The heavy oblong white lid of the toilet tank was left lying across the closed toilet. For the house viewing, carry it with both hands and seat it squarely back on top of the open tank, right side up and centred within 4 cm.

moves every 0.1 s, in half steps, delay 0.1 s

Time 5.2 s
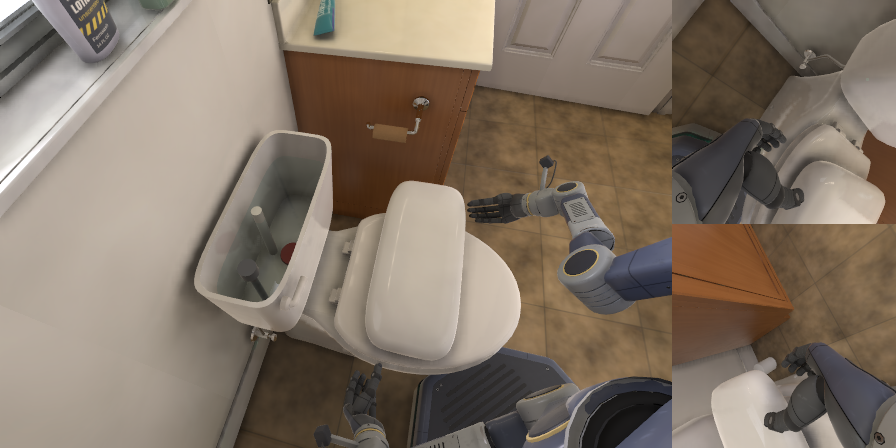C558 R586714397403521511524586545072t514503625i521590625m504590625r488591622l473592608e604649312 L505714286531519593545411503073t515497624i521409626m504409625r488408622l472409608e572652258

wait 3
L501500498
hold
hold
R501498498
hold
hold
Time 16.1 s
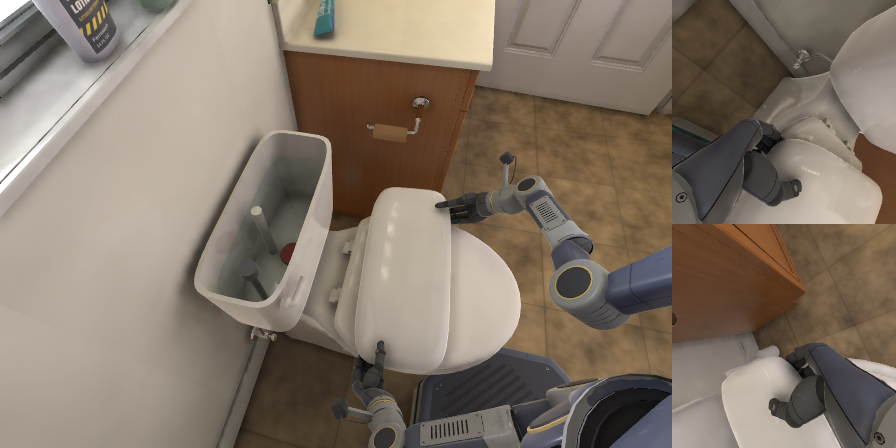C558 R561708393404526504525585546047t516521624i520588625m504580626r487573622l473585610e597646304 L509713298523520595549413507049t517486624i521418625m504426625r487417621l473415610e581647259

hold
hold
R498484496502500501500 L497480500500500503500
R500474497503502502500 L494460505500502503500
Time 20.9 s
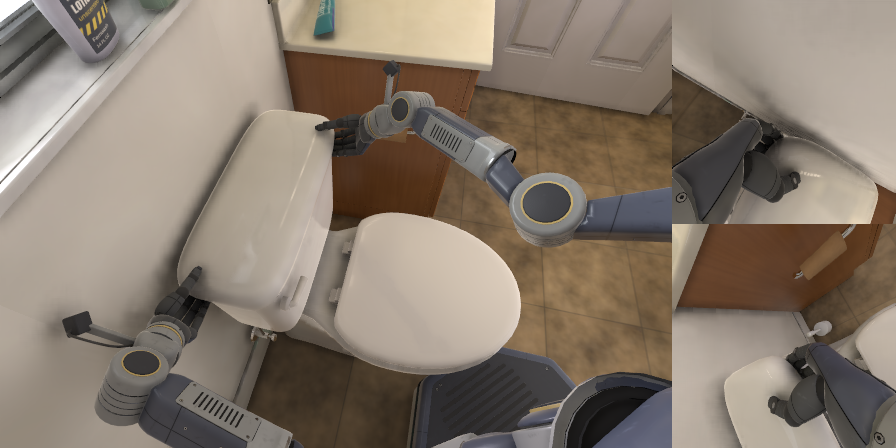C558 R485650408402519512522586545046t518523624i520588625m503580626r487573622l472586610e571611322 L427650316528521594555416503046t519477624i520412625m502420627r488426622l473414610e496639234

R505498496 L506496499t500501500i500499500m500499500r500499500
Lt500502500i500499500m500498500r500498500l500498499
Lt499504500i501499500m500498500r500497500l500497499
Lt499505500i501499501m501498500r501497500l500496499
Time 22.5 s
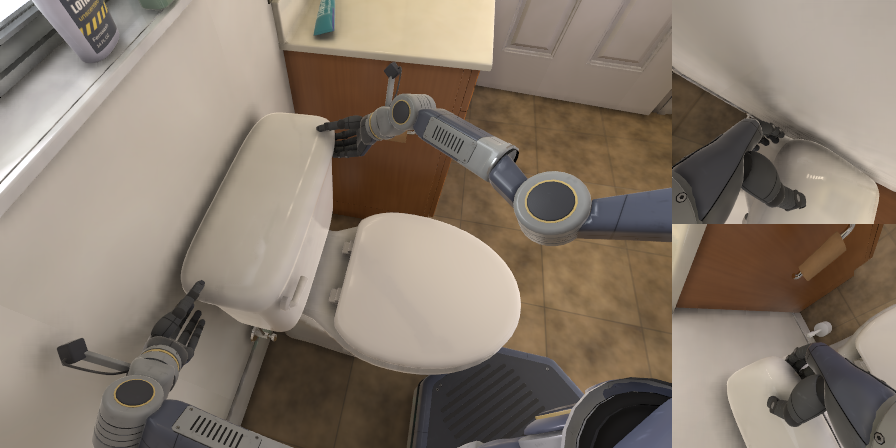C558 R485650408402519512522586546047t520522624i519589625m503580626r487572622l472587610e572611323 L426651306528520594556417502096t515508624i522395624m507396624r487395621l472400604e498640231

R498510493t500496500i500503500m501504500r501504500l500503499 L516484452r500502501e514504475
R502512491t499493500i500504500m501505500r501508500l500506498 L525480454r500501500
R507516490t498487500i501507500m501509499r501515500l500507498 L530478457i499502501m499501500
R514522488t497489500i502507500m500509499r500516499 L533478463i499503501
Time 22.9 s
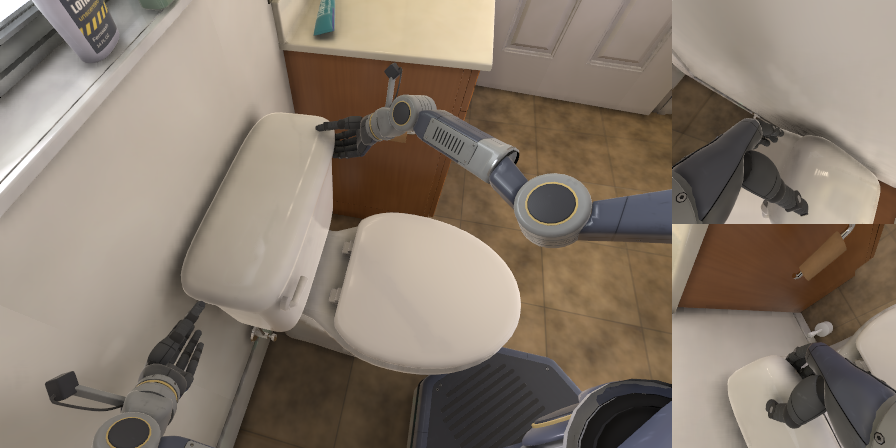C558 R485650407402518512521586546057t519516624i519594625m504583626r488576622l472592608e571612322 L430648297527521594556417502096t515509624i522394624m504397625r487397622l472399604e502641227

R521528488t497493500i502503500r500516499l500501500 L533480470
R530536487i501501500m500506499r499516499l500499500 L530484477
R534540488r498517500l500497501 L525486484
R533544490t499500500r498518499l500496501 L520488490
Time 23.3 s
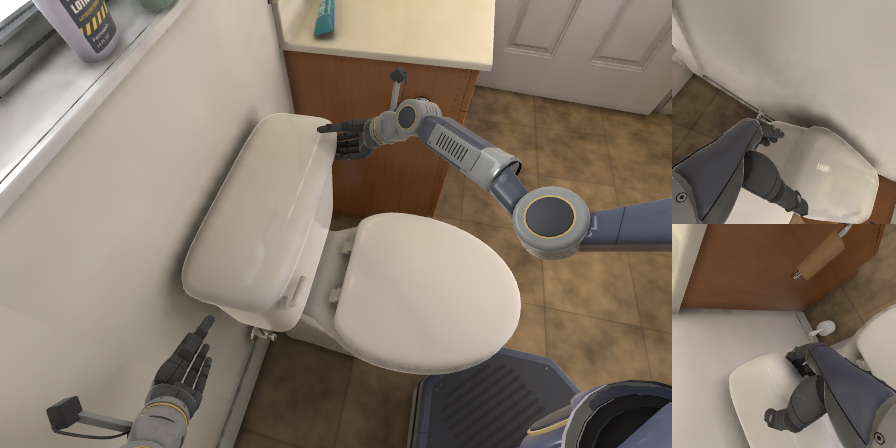C558 R487650406402514512518586548070t516507624i521598625m505586625r490578621l472592608e571615318 L437644290528521594556417502096t515509624i521397625m504397625r487397621l472399604e507644224

R527548491i500499500m498507500r497521499 L516492495
R505528494i500497500m499500500r497505500l500498501 L510496497
R502516494t499491501i500505500m500504501r499502501l500505499
R509510492t498485500i500509499m500510501r500505501l500511496
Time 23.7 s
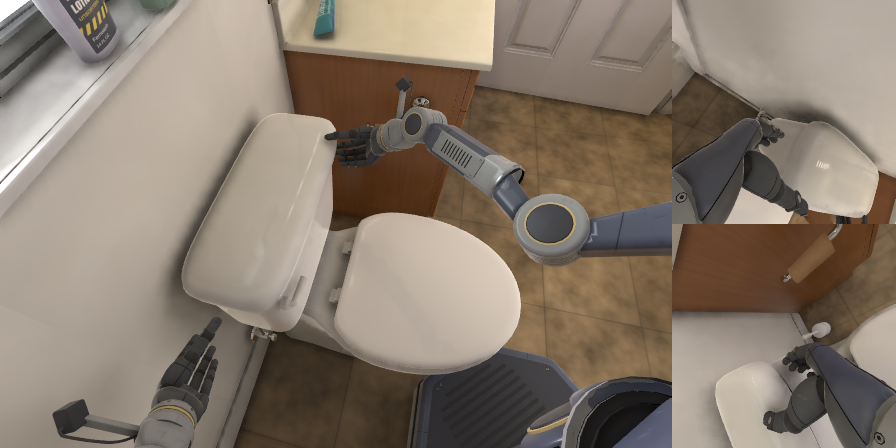C558 R491656406402517512520586547076t517503624i521596625m504592625r487596621l472590609e572617317 L439644290528521594556417502096t515509624i521397625m504397625r487397621l472399604e509645224

R520504490t498485498
R537492491i500501500l500508496
R555484487t500499500i500498501
R571476486t500503501i500497501
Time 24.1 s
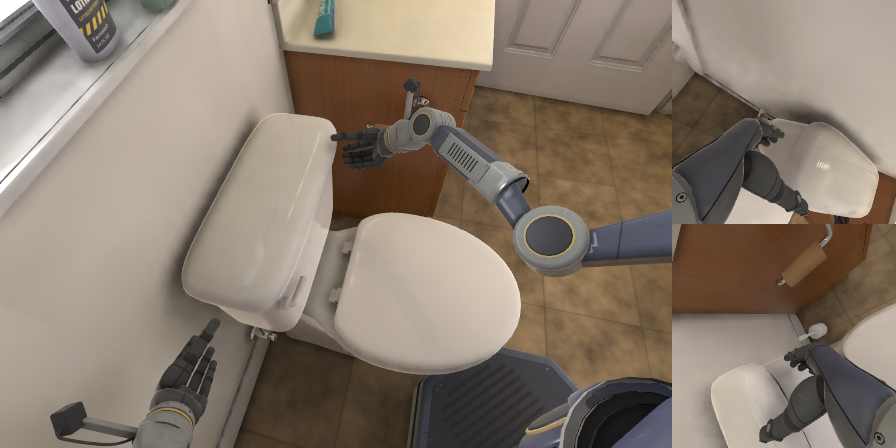C558 R496656404402518511521586546096t515488623i521604625m504602626r487602621l473599605e572619314 L438644289528521594556417502096t515509624i521397625m504397625r487397621l472399604e509645224

R575472487e501514466
R567474488l499502499
R550480490
R528490496
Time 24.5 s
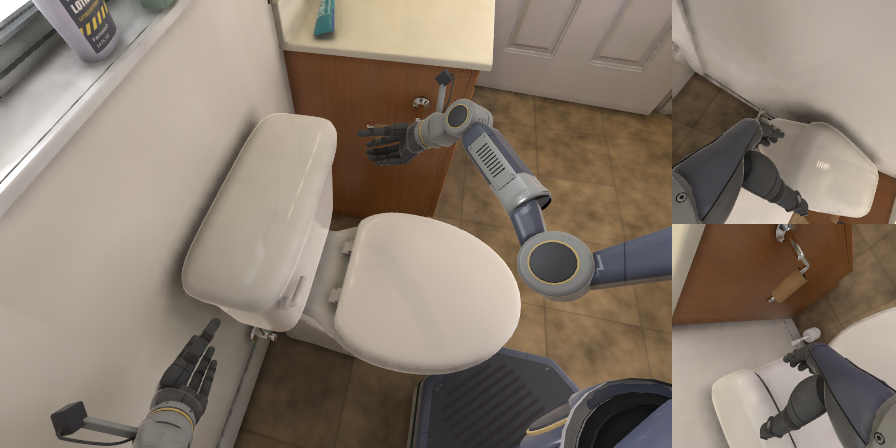C558 R512650401402518512521586546095t515491624i521601626m504602626r487602621l472599605e573623305 L439644289528521594556417502096t515509624i521397625m504397625r487397621l472399604e508645224

hold
L501498498
R501498498
hold
hold
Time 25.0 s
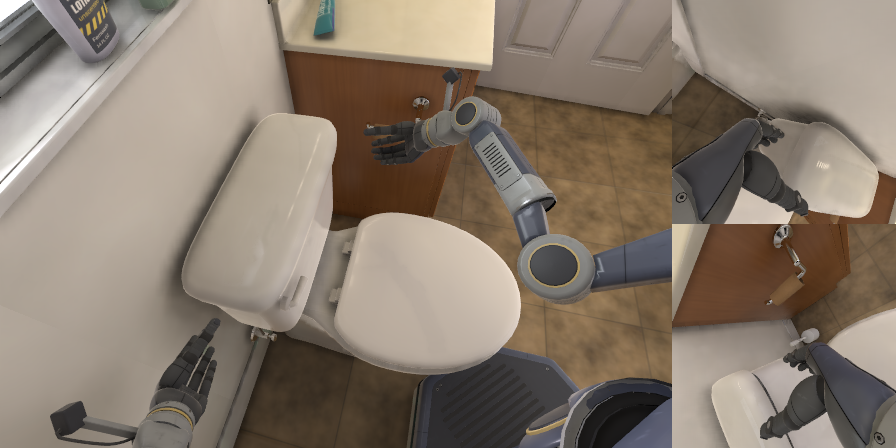C558 R513649401402518511521586546095t515491624i521601626m504602626r487602621l472600605e573623305 L438644289528521594556417502096t515509624i521397625m504397625r487397621l472399604e508645224

L504496501
R503498500
hold
L503498500
hold
Rt500503501i500501500r500498500l500498501 L503498500
R492496501t500512501i500493500m500491500r500489500l500491504
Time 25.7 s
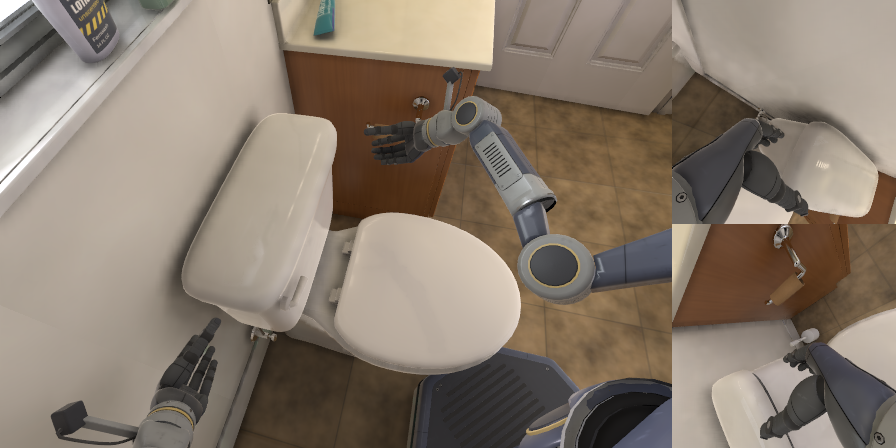C558 R513649401402518511521586546095t515492624i521601626m504602626r487602621l472599605e573623305 L439643290528521594556417502096t515509624i521397625m504397625r487397621l472399604e509645224

R478494506500500497500t500513501i500491500m500489500r500487500l500489504
R465490513499502494500t500510499i500490499m500489499r500487500l500489502
R454488518499502494500t500508499i500491499m500489499r500494500l500495501
R448486516499502494500t500503500i500489500m500490500r500495500l500497500
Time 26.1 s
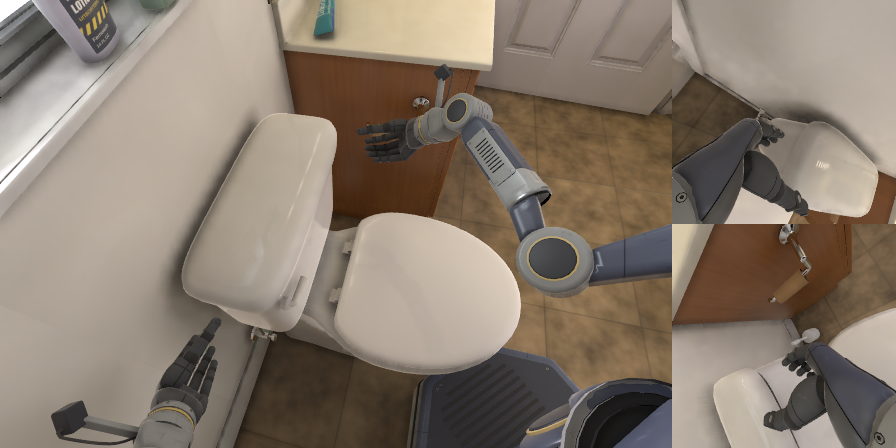C558 R507648403403521512524586546070t515505625i521590625m504590625r487587621l472586609e571619309 L439643290528521594556417502096t515509624i521397625m504397625r487397621l472399604e509645224

R450488517499502494500t500508500i500496500m500497500r500496500l500499500
R456488515500502497500t500501500i500499500m500499500r500499500
R464490511500502497500t500503500i500498500m500498500r500498500l500499500
R475494506t501514498i500490499m500494499
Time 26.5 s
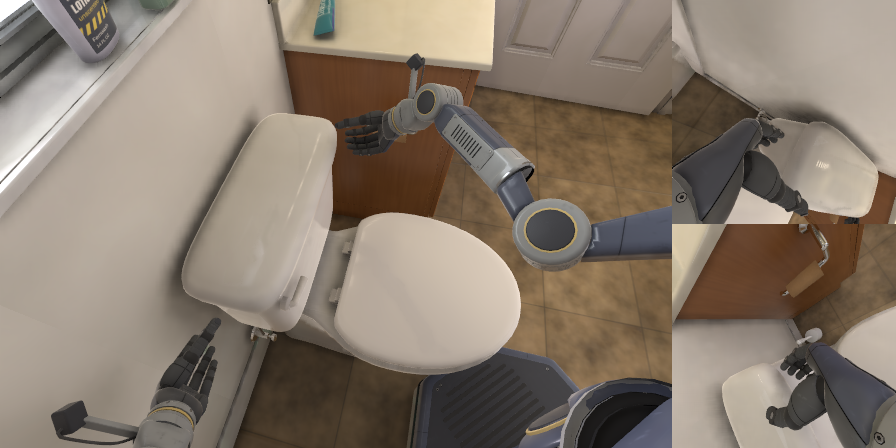C558 R496646406404524513527585545058t515511624i521584625m504584625r487584621l472584609e570613316 L439643290528521594556417502096t515509624i521397625m504397625r487397621l472399604e509645224

R485496504t500501500i500499500m500499500r500499500
R487498500t500498500i500501500r500499500
R487498500500500500500t499495501i500503501m500500501r500499500l500499500
R494498501t500490500i500508500m500507500r500507500l501505500
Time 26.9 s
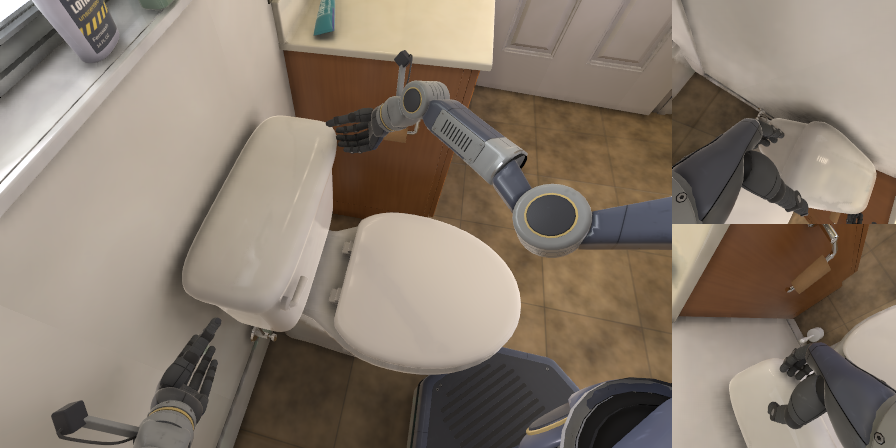C558 R491646408404525513528585545052t515514624i521581625m504581625r487582621l472584609e570611319 L439643290528521594556417502096t515509624i521397625m504397625r487397621l472399604e509645224

R500498497t500483500i500516500m500520500r500515500l501511498
R516500495t500481500i500516500m500525500r500520500l500513496
R539502492i500510500m500526499r500512500l499511495
R560500490i500505500m500513499
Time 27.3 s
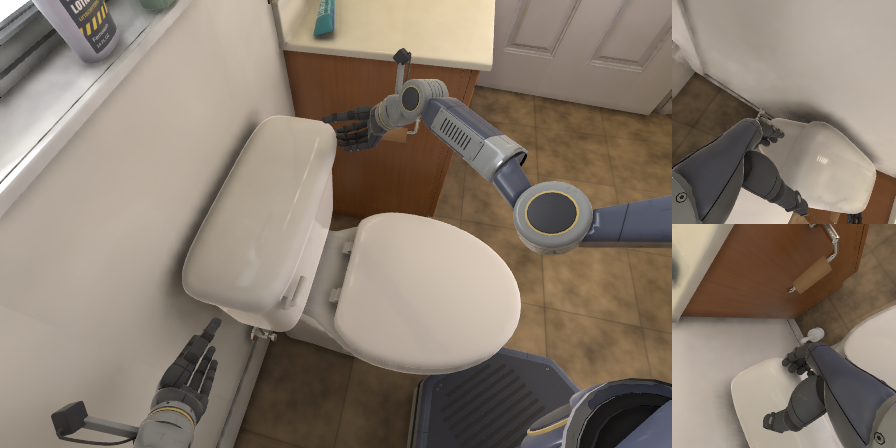C558 R492645407404525513529585545083t515498625i521596626m504596625r487597622l473594607e570611318 L439643289528521594556417502096t515509624i521397625m504397625r487397621l472399604e509645224

R576496490m500499500
R573494490m500493501
R559496492e502512481
R535498497
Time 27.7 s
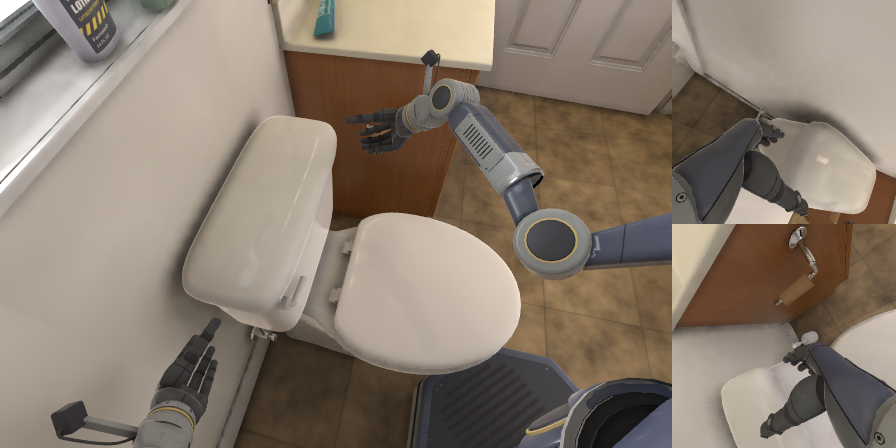C558 R507645405404525513528585544095t515493624i521601626m504604625r487602622l473597606e571617311 L439643289528521594556417502096t515509624i521397625m504397625r487397621l472399604e509645224

R514498498
hold
hold
hold
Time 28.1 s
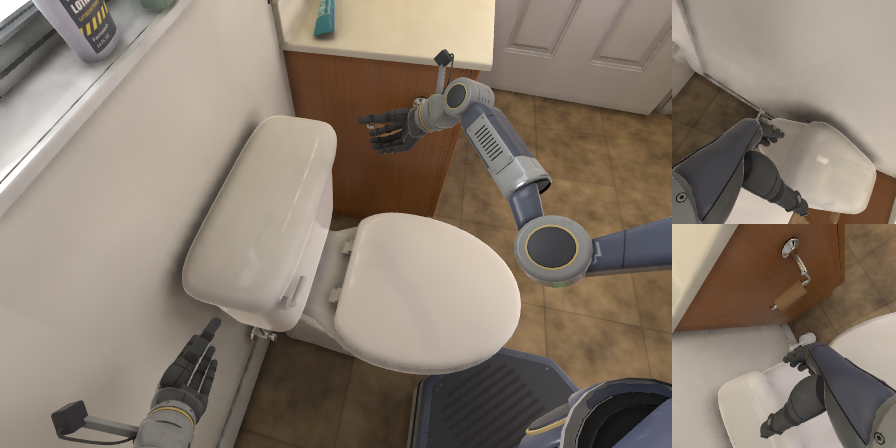C558 R511645405404525513528585544094t515493624i521601626m504602625r487602622l473597606e571618309 L439643290528521594556417502096t515509624i521397625m504397625r487397621l472399604e509645224

hold
hold
hold
hold
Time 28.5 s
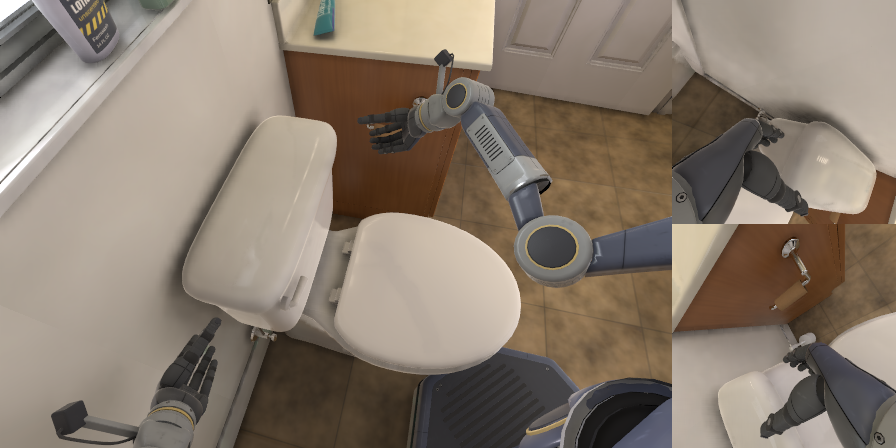C558 R511645405404525513528585544094t515493624i521601626m504602625r487602622l473597606e571618309 L439643290528521594556417502096t515509624i521397625m504397625r487397621l472399604e509645224

hold
hold
hold
hold
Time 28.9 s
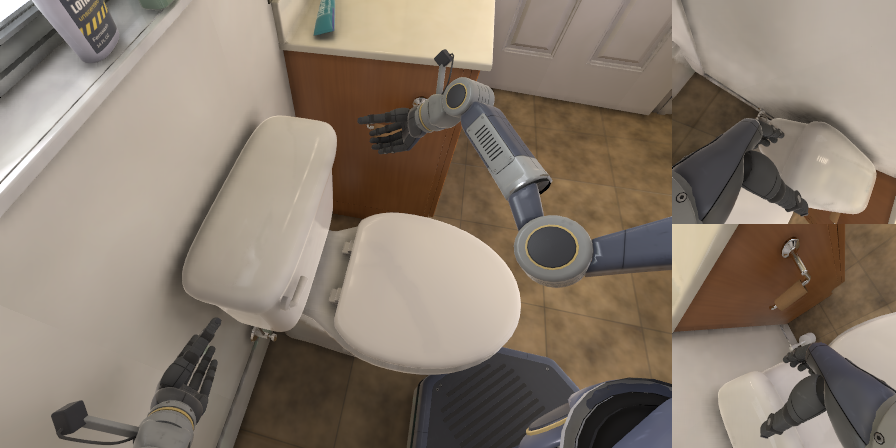C558 R511645405404525513528585544094t515493624i521601626m504602625r487602622l473597606e571618309 L439643290528521594556417502096t515509624i521397625m504397625r487397621l472399604e509645224

done
